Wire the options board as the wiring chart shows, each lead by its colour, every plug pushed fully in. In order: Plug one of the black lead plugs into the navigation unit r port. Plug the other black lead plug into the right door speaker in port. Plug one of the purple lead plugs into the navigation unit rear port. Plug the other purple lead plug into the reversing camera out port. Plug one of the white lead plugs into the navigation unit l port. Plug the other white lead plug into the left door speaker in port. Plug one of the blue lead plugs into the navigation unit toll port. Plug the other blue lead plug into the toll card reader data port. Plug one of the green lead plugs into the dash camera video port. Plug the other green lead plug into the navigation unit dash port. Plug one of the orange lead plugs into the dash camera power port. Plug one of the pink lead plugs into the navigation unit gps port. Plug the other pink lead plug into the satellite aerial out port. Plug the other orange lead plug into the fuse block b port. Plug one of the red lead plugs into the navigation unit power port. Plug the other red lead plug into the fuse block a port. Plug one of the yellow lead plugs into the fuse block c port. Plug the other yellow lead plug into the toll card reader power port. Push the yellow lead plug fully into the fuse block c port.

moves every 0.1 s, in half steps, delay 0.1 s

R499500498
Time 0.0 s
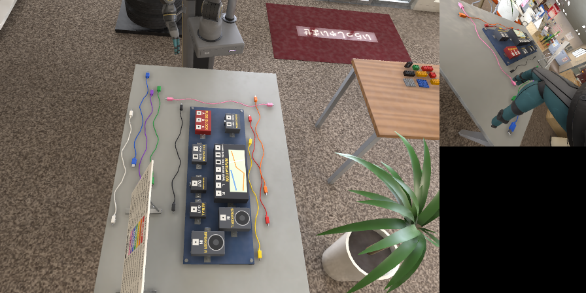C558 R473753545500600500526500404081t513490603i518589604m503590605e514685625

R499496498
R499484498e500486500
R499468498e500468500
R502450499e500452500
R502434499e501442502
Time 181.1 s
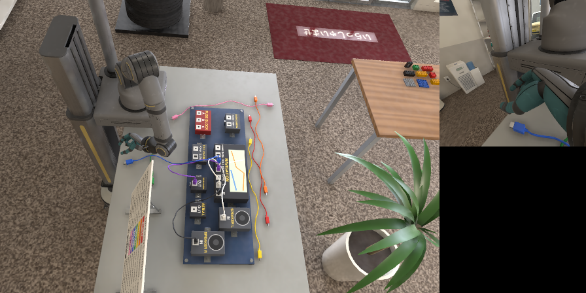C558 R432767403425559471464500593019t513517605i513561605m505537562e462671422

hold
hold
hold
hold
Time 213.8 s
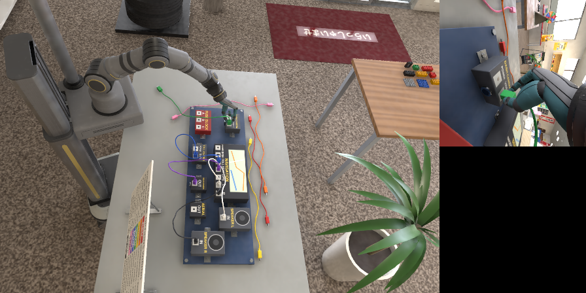C558 R543777452502578438600501504004t513528603i513551606m506538553e465684452

hold
R495514498
Rt506528487
hold
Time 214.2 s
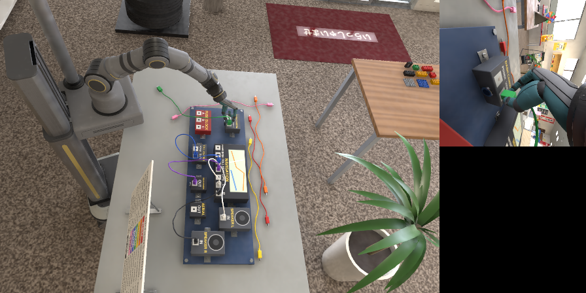C558 R543777452502578438600501504004t512528603i513552606m506538553e466684452

hold
R497510499t503515495i503481493
R499506498t500501500i500499500
R500504500t500499500i500501500
Rt501498500i500501500
Ri500501499
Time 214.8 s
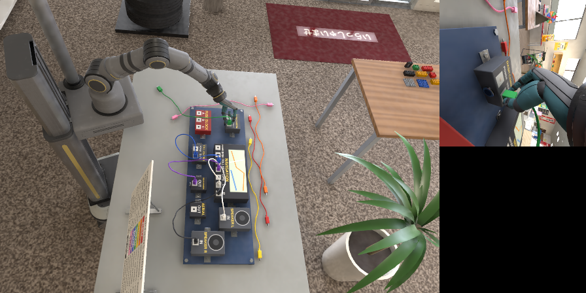C558 R542778452501578438600502504007t512527604i512555606m506538553e466684452

Rt500498500
Rt500496500i500503499m500499504
Rt500496501m500500505
Rm499500505
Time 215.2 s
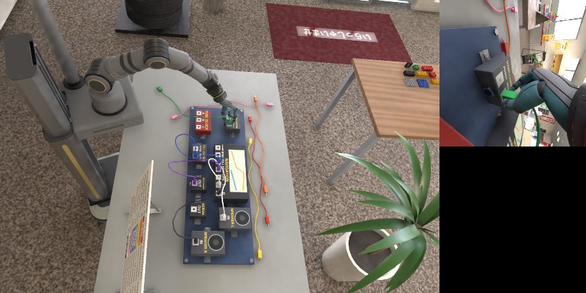C558 R542778452501578438600502504011t512524604i512557605m506537555e466684452

R501496502i500500501m499500505
R501480517i500499500m500500502
R498460536t500496500i500502500m500500502
R495440559501498497500t501496500i500503500m500500502
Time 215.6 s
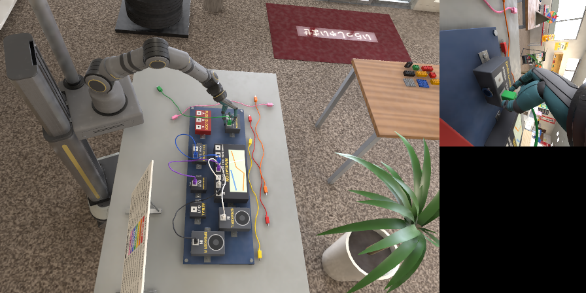C558 R543777453501578438600502504014t512521604i512558605m505537559e466684452

R489432579501496493500i500503500
R481436605502488479500m500500502
R473446626505478467500
R464456641513470455500e469466540
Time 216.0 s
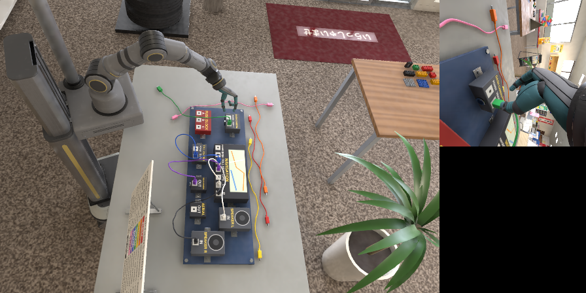C558 R541767465507579438600497507019t513518604i513561605m505537562e462680456

R460462647522464451500
R459464645531460451500
R458466643539458454500
R460466638548456459500
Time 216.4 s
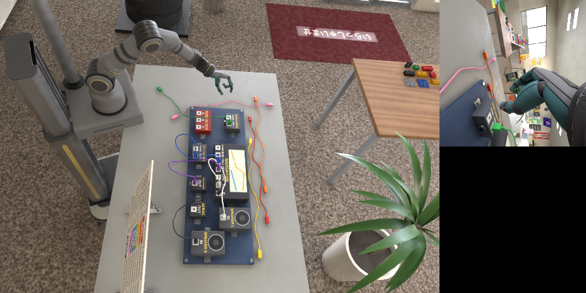C558 R537761487537579450593471523019t513518604i513561605m505537562e458675462

R461468635553456466500e492492501
R465470629559456474500e500498491
R467472624561456480500
R469472619562456488500
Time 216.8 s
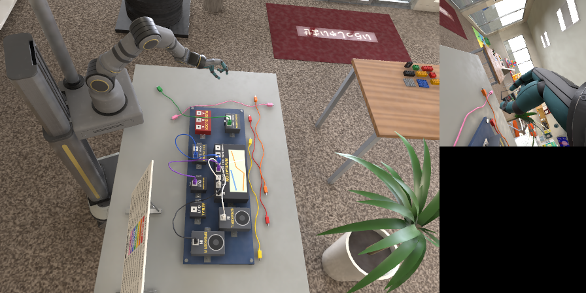C558 R533757506557579477581450531019t513518604i513561605m505537562e456673463

R472472615565454493500
R473472612564454500500
R477474611563454505500
R478474608561454508500e538542472
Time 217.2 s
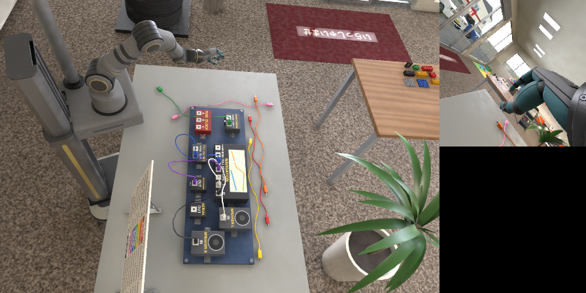C558 R528752527562576521570435530019t513518604i513561605m505537562e458674461

R481476605559454511500
R485478590551458512500
R490482572542464512500
R494488546528476509500
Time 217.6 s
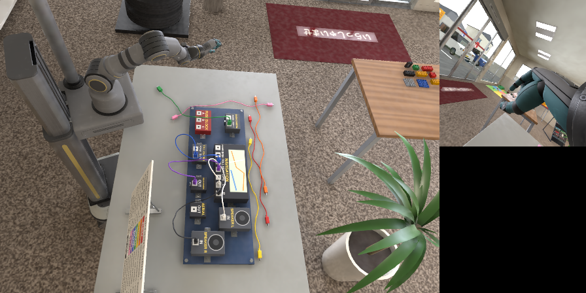C558 R524749544549568555567430526019t513518604i513561605m505537562e463681458

hold
hold
R501498502
hold
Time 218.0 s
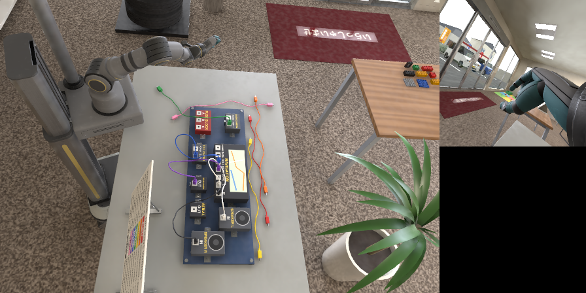C558 R523747549542564565567430525019t513518604i513561605m505537562e466685456

hold
B499497501
B498487501
B496472501
B495457501
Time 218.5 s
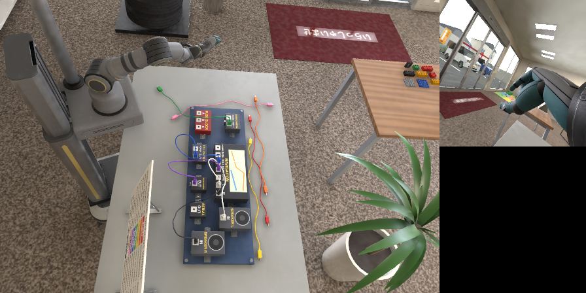C558 R523747548542564565567430525019t513518604i513561605m505537562e467685454

B493446502
B492439502
B492436502
B492437502
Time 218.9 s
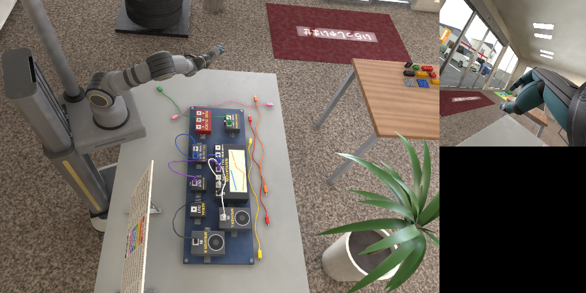C558 R529747529542563565567430525019t513518604i513561605m505537562e472685435

B493443502
B494453501
B496466501
B497481501
